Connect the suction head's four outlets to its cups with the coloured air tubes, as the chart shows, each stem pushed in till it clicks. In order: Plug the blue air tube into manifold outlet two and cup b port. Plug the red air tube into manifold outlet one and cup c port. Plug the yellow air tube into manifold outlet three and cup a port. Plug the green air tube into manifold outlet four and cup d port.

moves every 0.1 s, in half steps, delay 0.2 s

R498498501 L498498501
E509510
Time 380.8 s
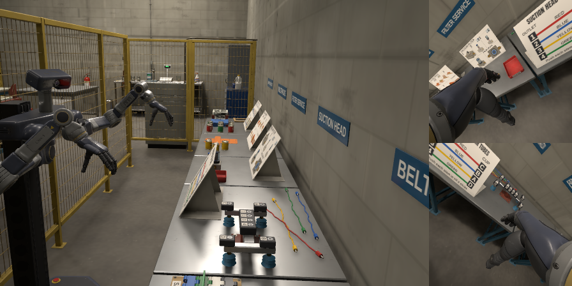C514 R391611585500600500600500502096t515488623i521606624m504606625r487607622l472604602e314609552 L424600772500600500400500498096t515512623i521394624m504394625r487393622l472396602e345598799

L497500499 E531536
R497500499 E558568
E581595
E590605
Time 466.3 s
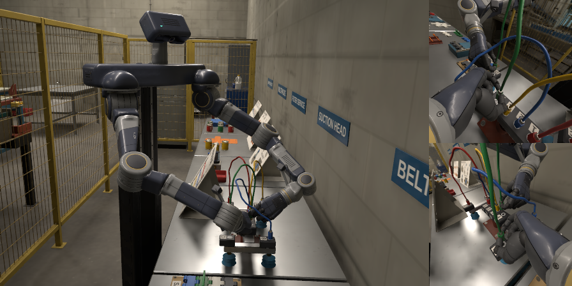C514 R517646539465571561584495554003t518534606i518559608m507545562r490543555l478542551e444584503 L537642562433564539553503585004t517467607i518441608m507455562r490456556l478458551e556582626

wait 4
L496500501497502497500
R499500501 L497504500497500494500
R497504503499498499500 L497506500496500493500
R497508503497498497500 L496506501493500493500
R497510503497500497500 L496504501493500493500e505496509
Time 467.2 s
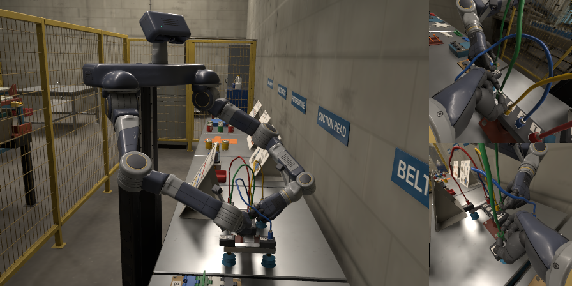C514 R517646539465571561584495554003t518534606i518559608m507545562r490543555l478542551e444584503 L537643561435566538553503585004t517467607i518441608m507455562r490456556l478458551e556582626

R497510503497500497500e503500500 L497504503495500494500e505494506
R497510503e504498502 L499506501
R496508501e507502505 L499508501
R496510501e505504506 L499510501
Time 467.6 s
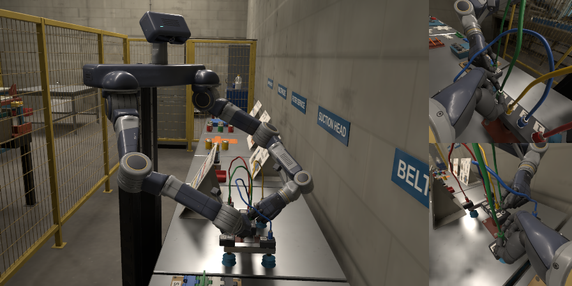C514 R517648540466573559584495555003t518534606i518559608m507545562r490543555l478542551e444585503 L537645561439570536553504584004t517467607i518441608m507455562r490456556l478458551e557582629

R499510501 L499510501
R499510501 L496510501
R499512501t501511494i502490494r500500501 L497512503t501489494i503512494
R497514503t501513493i503488493 L499514501t501486492i503514492
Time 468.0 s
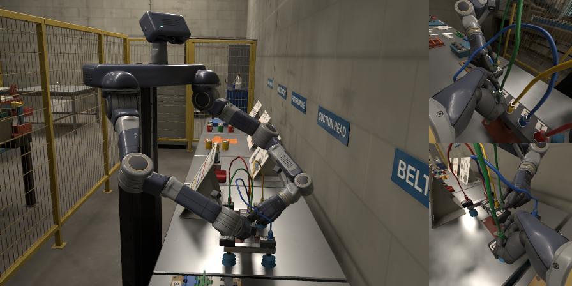C514 R517650539466573559584495555003t518534606i518559608m507545562r490543555l478542551e444585504 L537647561438570535553504585004t518467606i518441608m507455562r490456556l478458551e556582628

R496514501t501515491i503486492 L499514501t501484491i502515491
R497514500t501518490i502484491 L496514501t501482489i501517489
R497518503t501520488i502483489 L497516503t501479488i504519488
R497520503t501521486i504481487 L498518504t500478486i505521486
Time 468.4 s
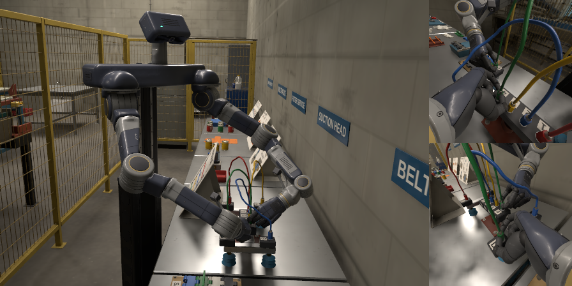C514 R517652539466573559584494554003t519534606i519559607m507545562r490543556l478542551e445586505 L537649561438570535553504585004t520467606i518442607m507455562r490456556l478458551e555583627

R496520501t500521487 L498522504501500499500
R496522501i504481488 L498524504
R496520501 L498522504
R496520501
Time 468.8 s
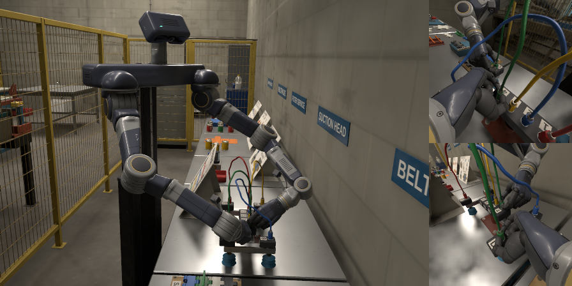C514 R517654540467573559584494554003t521534606i518559607m507545562r490543556l478542551e446587506 L537650561438571535553505585004t521467606i518442607m507455562r490456556l478458551e555584625

hold
R496516501499500501500 L498516504
R496512501 L498512504
hold
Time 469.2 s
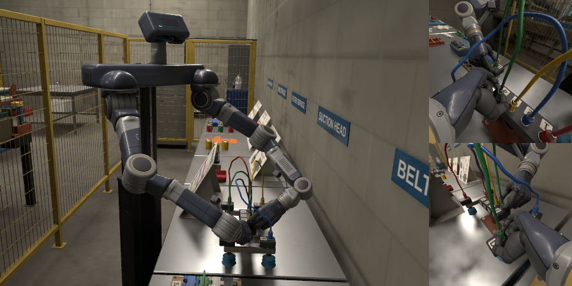C514 R517654540467573560584494554003t521534605i519559607m507545562r490543556l478542551e447587507 L537651561438571535553505585004t522467606i518442607m507455562r490456556l478458551e554584625

hold
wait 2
R496508501t499517491i502485491 L497508506t499483490i504516490
Rt500506497i501494497 Lt499494497i501506497
R494506503t499499500i499500500 L497506506t500501500i500499500
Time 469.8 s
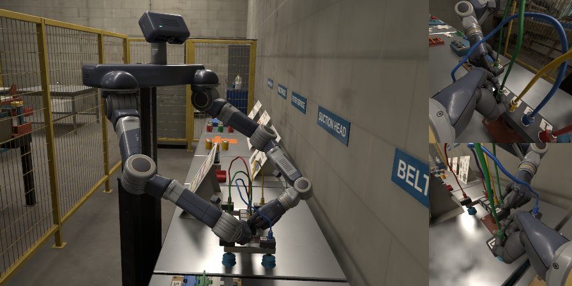C514 R517654539467573559584494554003t521534606i519559607m507545562r490543556l478542551e446587506 L537651561439571535553505585004t522467606i518442607m507455562r490456556l478458551e554584625

Rt499497501i498502500 Lt500503500i500498500
Rt500496502i499503500 Lt500504501i500497500
Rt500495501i499504500 L497502503t500505501i500496500
Rt498492501i499508500m500499505r500498503l500498504 Lt497507501i498490500m500501505r500502503l501502502
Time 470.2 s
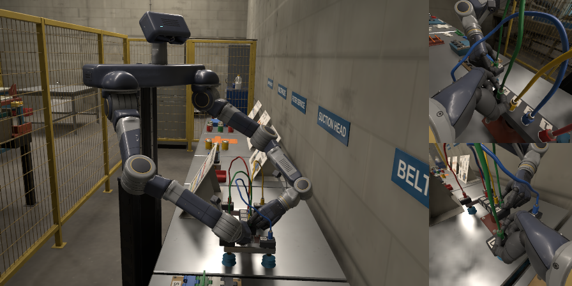C514 R517655539466573559584495554005t521533606i519560607m507545562r490543556l478542551e446588506 L537651561439571535553504585005t523468606i518440607m507455562r490456556l478458551e554585626

Rt496492501m500499506r500499503l500499503 Lt496505501i499492501m500502507r500501503l500501503
R499498499t494493501i499504501m500500506r500498506l501498505 L499496501t496503499m500502507r500501505l501502505
R502496496t494495500m500500506r500499504l501500503 L503494497t497501499i500499500m500500506r500501503l500501504
R505484490t494497499m500500506r500500503l500500503 L510482493m500500505
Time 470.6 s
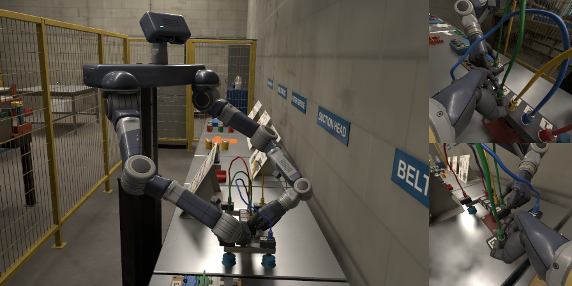C514 R517655540466573559584495554016t521526607i518568607m507544566r490542559l478540554e446588506 L537652561439571535553504585017t520475607i517431607m507456567r490458558l478459553e554585626

R505470485r500500502l500500502 L514470492t499500500r500502504l500500502
R508460482t500501500i500501500r500500502e508476488 L517462489
R509460481t502503501r500500502l501500501e512474489 L517456489l500500502
R506468483r500500502l501500501e512482495 L519444482499500499500r500500502
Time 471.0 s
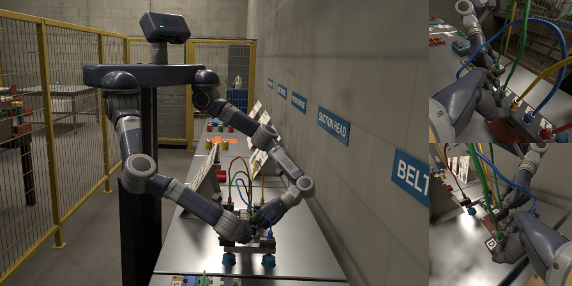C514 R518652537466573559584495554021t514521606i517569608m507544574r490541563l478540557e446586505 L539648560439571535553504585018t517476606i517430607m507457574r490459562l478460557e555583625

R503476486t502502500r500499501e511488498 L518430475497500497500
R502480485r500499501l500499501 L507416469497500497500l501500501e517456489
R499480482499500499500 L497408465497498494500e519452496
R495480480496502498500 L487404463495498491500e517454498
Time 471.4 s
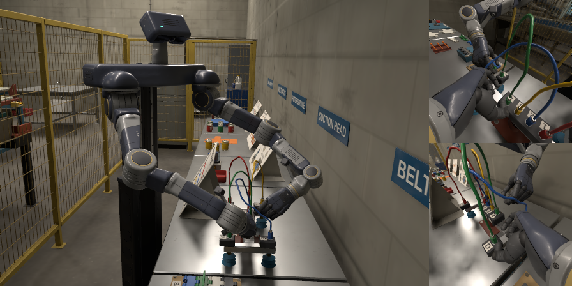C514 R520645533466573559584495554018t516524607i517570608m507544574r490541566l479540559e447581503 L544636556440572535553504585018t517476606i517430607m507457574r490460566l478460559e558577623

R492480480496502498500 L480404461492500491500e513454493
R491480478496500498500 L478408458492500488500e511452485
R491478476494500497500 L479410454491500487500e507450478
R491468467493500495500 L482414448489502483500e501448472
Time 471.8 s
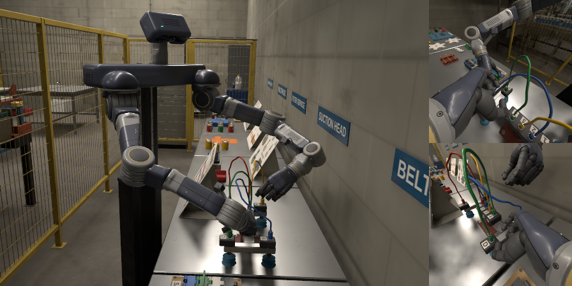C514 R520640528468575558584495554018t517524606i517570608m507544574r490540566l479539560e446579501 L542615547444576532553504585018t517476606i517430607m507457574r490460566l479460559e562566623

R489460459493500495500 L484420447487502480500e498448469
R489458459495500494500 L486434458488498481500e500456476
R492464464496500496500 L490450471491496487500e499466484
R495478483 L493472487
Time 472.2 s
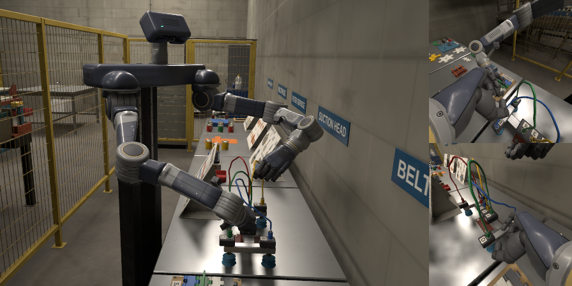C514 R519634521470578554584495554018t517524606i517570608m507544574r490540566l479539560e443574497 L539597535455586525554504584018t517476606i517430607m507457574r490460566l479460559e563554618

L496490498
L500498503500500500500
R500500503 L500500503
hold
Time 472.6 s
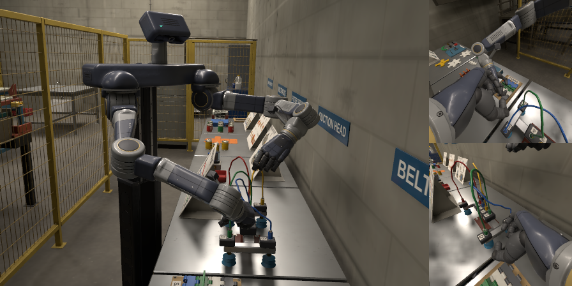C514 R517629515471580553584494554018t517524606i517570608m507544574r490540566l479539560e441571496 L538590531460589521553504585018t517476606i517430607m507457574r490460566l479460559e563549617

R499500501499500499500
L496500504
R497498503 L496500504
L497500503
